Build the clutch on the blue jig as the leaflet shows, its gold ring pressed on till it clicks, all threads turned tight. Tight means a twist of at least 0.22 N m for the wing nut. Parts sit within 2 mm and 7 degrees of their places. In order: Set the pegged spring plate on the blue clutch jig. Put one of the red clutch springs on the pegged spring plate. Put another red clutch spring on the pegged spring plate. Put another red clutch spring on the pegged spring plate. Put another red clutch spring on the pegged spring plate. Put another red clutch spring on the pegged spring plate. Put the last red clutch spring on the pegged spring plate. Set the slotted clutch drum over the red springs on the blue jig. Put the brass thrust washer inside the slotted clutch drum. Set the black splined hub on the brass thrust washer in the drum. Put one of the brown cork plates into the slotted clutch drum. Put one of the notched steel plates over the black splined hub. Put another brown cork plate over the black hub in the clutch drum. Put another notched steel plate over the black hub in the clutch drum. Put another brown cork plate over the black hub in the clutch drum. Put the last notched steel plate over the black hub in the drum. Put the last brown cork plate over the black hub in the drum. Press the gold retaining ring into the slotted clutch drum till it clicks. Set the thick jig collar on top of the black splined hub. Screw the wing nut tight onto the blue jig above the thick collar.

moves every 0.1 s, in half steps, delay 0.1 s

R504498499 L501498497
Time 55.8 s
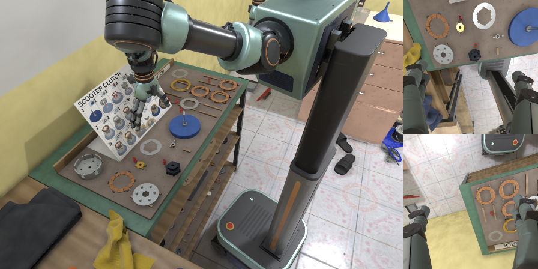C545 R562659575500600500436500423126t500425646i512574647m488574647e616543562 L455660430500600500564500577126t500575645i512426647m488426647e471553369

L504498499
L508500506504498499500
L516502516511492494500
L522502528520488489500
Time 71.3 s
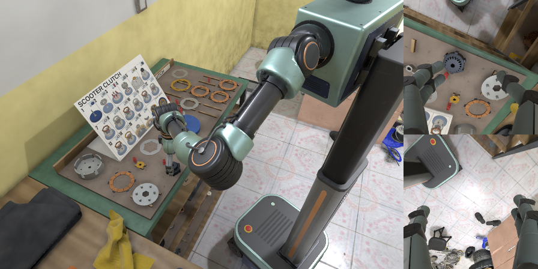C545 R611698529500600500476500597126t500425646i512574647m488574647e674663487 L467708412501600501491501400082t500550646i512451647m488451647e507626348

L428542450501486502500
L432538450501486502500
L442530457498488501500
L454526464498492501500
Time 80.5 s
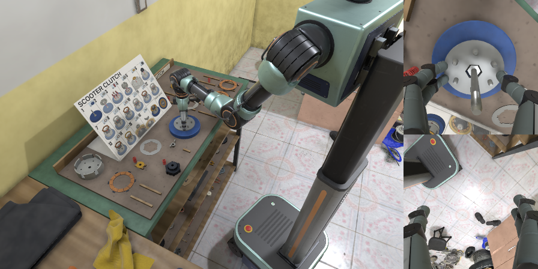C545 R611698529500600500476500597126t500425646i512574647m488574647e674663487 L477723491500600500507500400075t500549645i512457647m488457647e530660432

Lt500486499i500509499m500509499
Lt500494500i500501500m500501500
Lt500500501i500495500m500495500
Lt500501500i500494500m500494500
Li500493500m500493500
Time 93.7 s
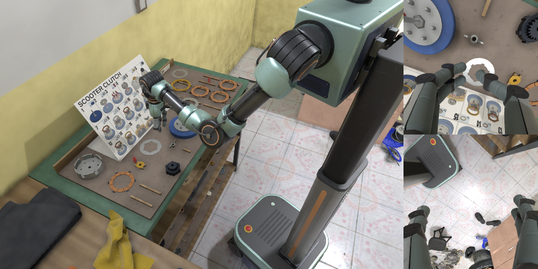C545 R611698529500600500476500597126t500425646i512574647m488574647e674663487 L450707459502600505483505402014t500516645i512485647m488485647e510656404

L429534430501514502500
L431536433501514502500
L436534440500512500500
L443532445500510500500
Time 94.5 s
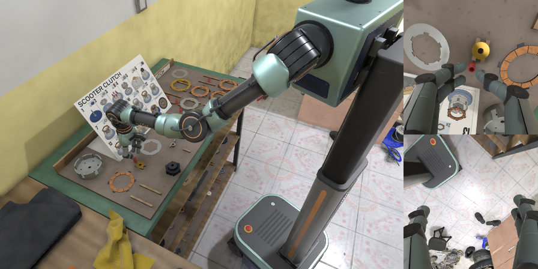C545 R611698529500600500476500597126t500425646i512574647m488574647e674663487 L426720437502600505469506405014t500516645i512485647m488485647e496645403

hold
hold
L504498498
hold
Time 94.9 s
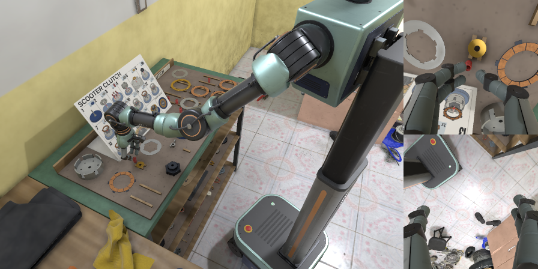C545 R611698529500600500476500597126t500425646i512574647m488574647e674663487 L426721437502600505469506405014t500516645i512485647m488485647e496645403

hold
L502496499
hold
L504496500
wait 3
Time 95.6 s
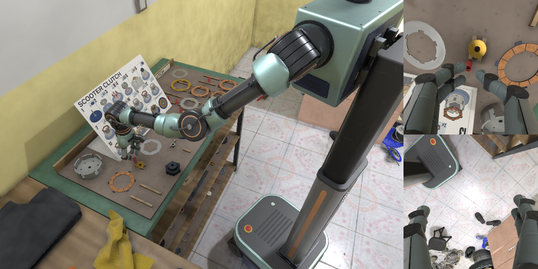C545 R611698529500600500476500597126t500425646i512574647m488574647e674663487 L426721437502600505469505405014t500516645i512485647m488485647e496645402

L501502502
L502506504
L503508505
L503510505
L502520504
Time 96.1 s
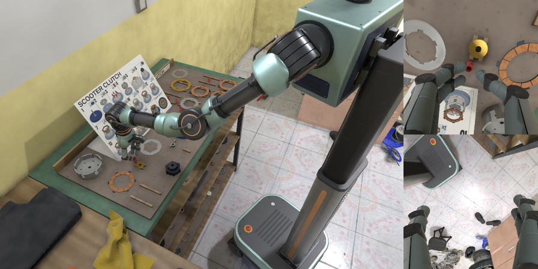C545 R611698529500600500476500597126t500425646i512574647m488574647e674663487 L426722437502600505469505405014t500516645i512485647m488485647e496645405

L503530501
L502522499
L502510499
hold
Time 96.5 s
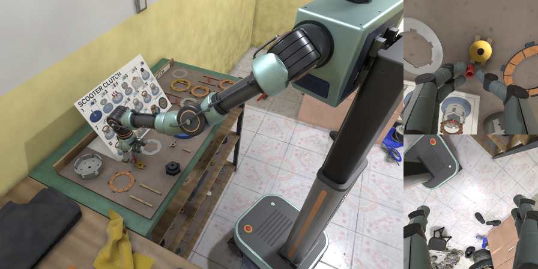C545 R611698529500600500476500597126t500425646i512574647m488574647e674663487 L426728438502600505469506405014t500516645i512485647m488485647e495644408

hold
Lt500497501i500505500m500504500
Lt500496501m500505500
Lt500495500m500504500
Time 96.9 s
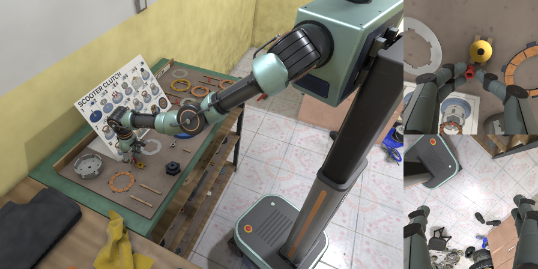C545 R611698529500600500476500597126t500425646i512574647m488574647e674663487 L426728438502600505469505405010t500514646i512488647m488488647e495644408

Lt500496499i500503499m500503499
Lt500493497i500506498m500505498
Lt500496499i500504499m500504499
Lt500498499m500503499
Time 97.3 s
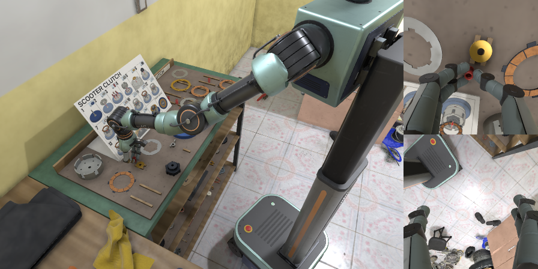C545 R611698529500600500476500597126t500425646i512574647m488574647e674663487 L426728438502600505469505405004t500511645i512491647m488490646e495644408

Lt500498499i500503499
hold
Li500502499m500502500
hold
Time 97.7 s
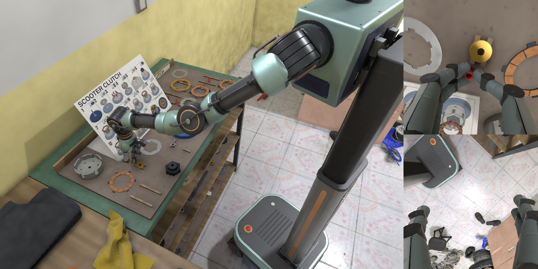C545 R611698529500600500476500597126t500425646i512574647m488574647e674663487 L426728438502600505469505405004t500512645i512491647m488491646e495644408

hold
L504492498t500498499
L504482500i500501499m500501499
L514462507500502500500t500499500i500501500
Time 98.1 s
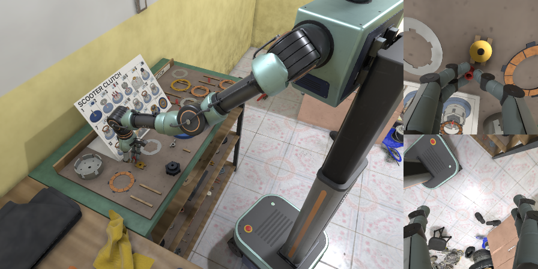C545 R611698529500600500476500597126t500425646i512574647m488574647e674663487 L426726438502600505469506405004t500512645i512491646m488491647e496644407

L527446516500504500500
L542446524500506500500t500496499i500503499m500503499
L555452531502506499500t500495498
L565462538502508499500t500496499
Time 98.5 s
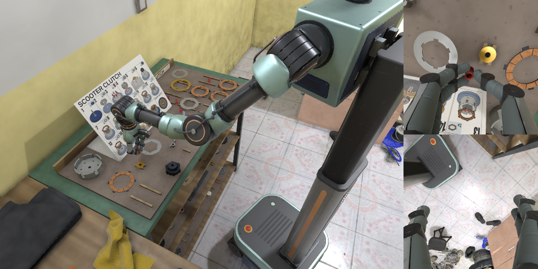C545 R611698529500600500476500597126t500425646i512574647m488574647e674663487 L434716443502600505465506406004t500511645i512491647m488491646e501650399

L570472544500510500500t500498499i500502499m500502499
L577480550499510498500
L579486553499510498500i500501500m500501500
L583494558500512500500t500499500
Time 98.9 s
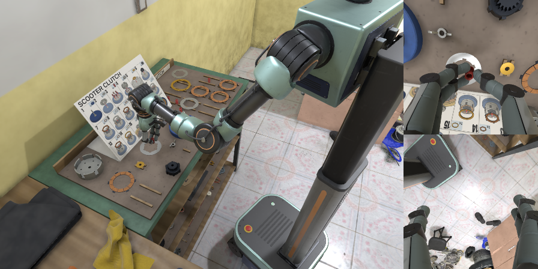C545 R611698529500600500476500597126t500425646i512574647m488574647e674663487 L450711453502600505458505409004t500512645i512491646m488491646e510657400

L584498560502512499500
L583502562502512499500
L578506562500512500500
L574510562499512498500
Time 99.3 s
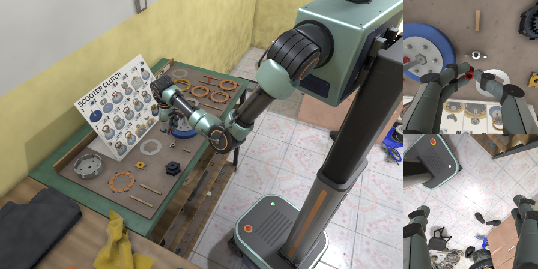C545 R611698529500600500476500597126t500425646i512574647m488574647e674663487 L468712467503600505450506414005t500512646i512491647m488490647e523663408

L566510564499510498500
L557510564500510500500
L549512561500510500500
L539512554500508500500
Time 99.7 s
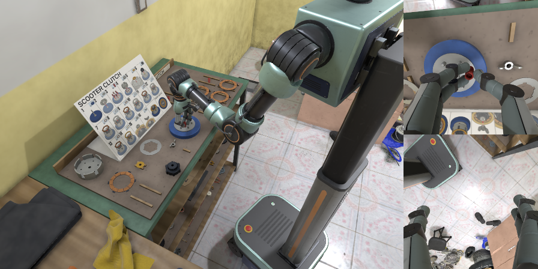C545 R611698529500600500476500597126t500425646i512574647m488574647e674663487 L480715479503600505444506417005t500512646i512491647m488490647e531665418

L528508549
L518506538502504499500
L510504526
L503502512501502502500
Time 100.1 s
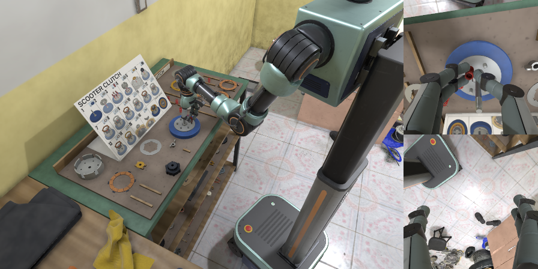C545 R611698529500600500476500597126t500425646i512574647m488574647e674663487 L485717490504600504441506420005t500512646i512491647m488490647e536664428

hold
hold
L501498497
hold
hold
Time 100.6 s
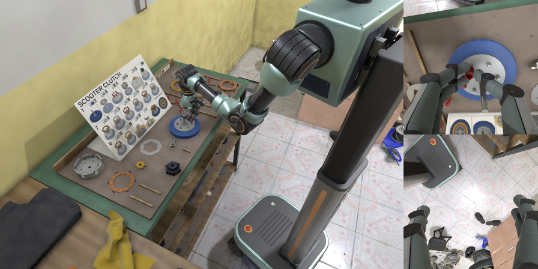C545 R611698529500600500476500597126t500425646i512574647m488574647e674663487 L485717490503600505441506420005t500512646i512491647m488490647e537664429

hold
L498498496
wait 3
L502502499
L504504498
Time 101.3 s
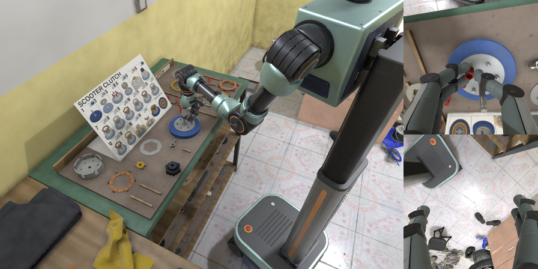C545 R611698529500600500476500597126t500425646i512574647m488574647e674663487 L485717490503600505441506420005t500512646i512491647m488490647e537664428

L503508496
L501510497
L501512497
L502512499
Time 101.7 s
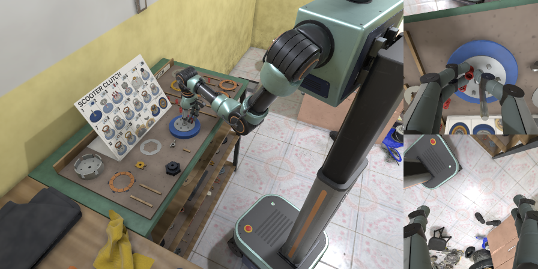C545 R611698529500600500476500597126t500425646i512574647m488574647e674663487 L485720490503600505441506420005t500512646i512491647m488490647e537664428

L501508497
L499504498i500501500m500501500
Lt500499500i500501500m500501500
Lt500501500i500499500m500499500
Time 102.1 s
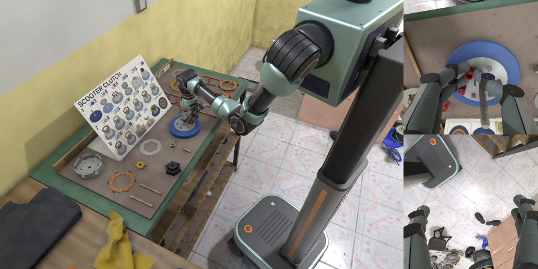C545 R611698529500600500476500597126t500425646i512574647m488574647e674663487 L485721490503600505441506420005t500512646i512491647m488490647e537664428

Lt500503500i500498500m500498500
Lt500504500i500496500m500496500
Lt500505500i500495500m500495500
Lt500503500i500495500m500495500
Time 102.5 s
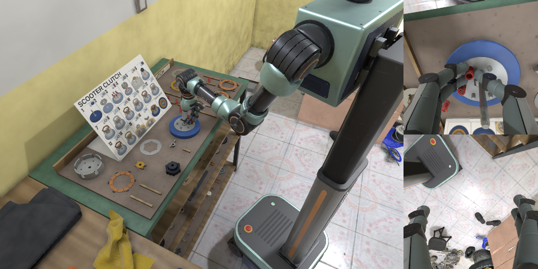C545 R611698529500600500476500597126t500425646i512574647m488574647e674663487 L485721490503600505441506420012t500516646i512487647m488487647e537664428

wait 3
L502498499
hold
hold
L501498497
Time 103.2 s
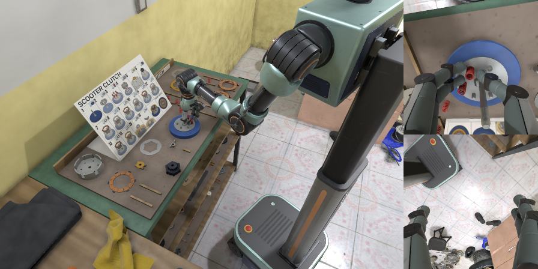C545 R611698529500600500476500597126t500425646i512574647m488574647e674663487 L485721490503600505441506420017t500518646i512484647m488484647e537664428

hold
R501500502
R498502519 L501492497
R495506540 L501484497
R494512563 L507474497
R493516579t500504500i500496500m500496500 L516462492
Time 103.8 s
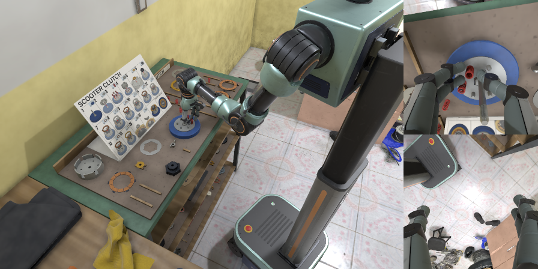C545 R610699536500600500476500597126t500425646i512574647m488574647e675662497 L485719490503600505441506420017t500518646i512484647m488484647e538664428

R492518590t500512500i500488500m500488500 L523460478
R490518596 L524464462
R489518598t500510499i500490499m500490499 L527468445
R487518599t500507500i500489500m500489500 L530470433
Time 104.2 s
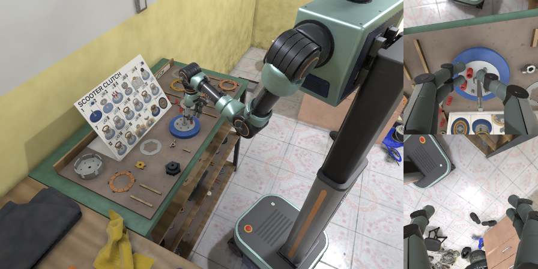C545 R608704556500600500477500597109t500436646i512562647m488562647e670659512 L490711484503600505441506420017t500518646i512484647m488484647e543667422

R488520601t500506500i500489500m500489500 L533474425
R490520600t500506500i500488500m500488500 L533478420
R489518598t500506500i500489500m500489500 L535478415497500499500
R488518592t500507500i500488500m500488500 L537480414
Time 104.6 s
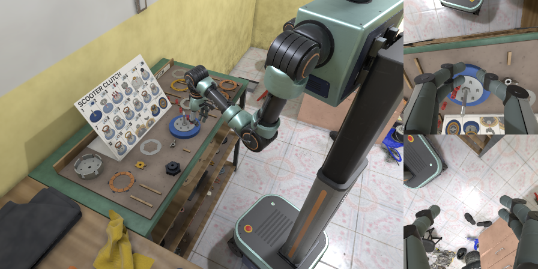C545 R606709579500600499477501597088t500444646i512549647m488549647e659658523 L497706468503600505441506420017t500518646i512484647m488484647e548670407

R489516583t500508500i500488500m500488500 L534482413498500501500
R491512571t500509500i500488500m500488500 L533482416498500501500
R494508552t500509500i500488500m500488500 L531482421498500501500
R497506535t500509500i500488500m500488500 L529482426496500502500
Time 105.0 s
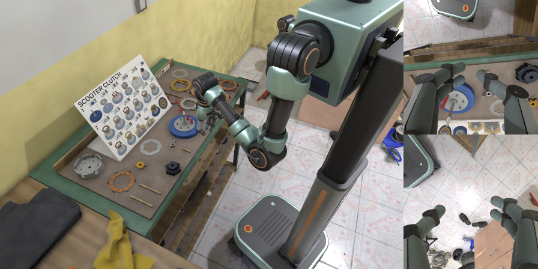C545 R604712597500600499477501597065t500453646i512535647m488535647e648654531 L504702449502600504441504420017t500518646i512484647m488484647e550669386

R499502516t500509500i500488500m500488500 L525484437
Rt500512500i500487500m500487500 L522486449497500499500
Rt500512500i500488500m500488500 L518488463497500499500
R501498497500500500500t500512500i500494500m500494500 L512492474498500501500
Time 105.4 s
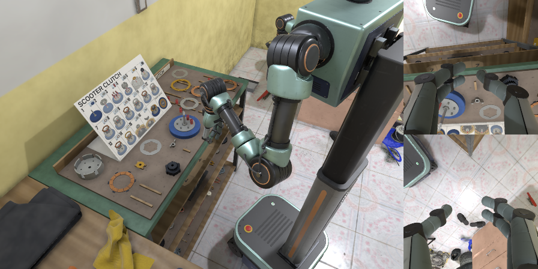C545 R604713600500600500476500597038t500466646i512521647m488521647e646653533 L509698437501600501441502420017t500518646i512484647m488484647e548663370

Rt500513500i500496500m500496500 L507496486
R500498500t500513500
Rt500510497i500490497m500490497
Rt500503500i500499500m500499500
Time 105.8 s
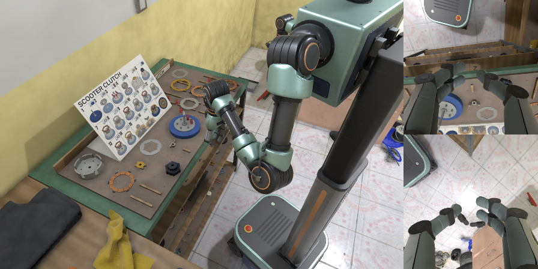C545 R604713600500600500476500597018t500481646i512516647m488516647e646653533 L511698434500600501440501420017t500518646i512484647m488484647e547662367

Rt500502500i500501500m500501500
Rt500500501 B501502506
B504505517
B507508530
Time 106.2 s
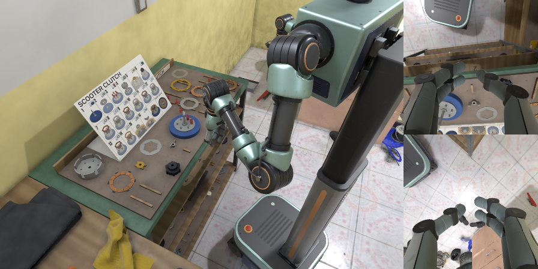C545 R601713600500600500475500597014t500484645i512515647m488515647e643653533 L510697433500600501442501419017t500518646i512484647m488484647e548662366

B510512541
B513515551
B515519561
B516521568
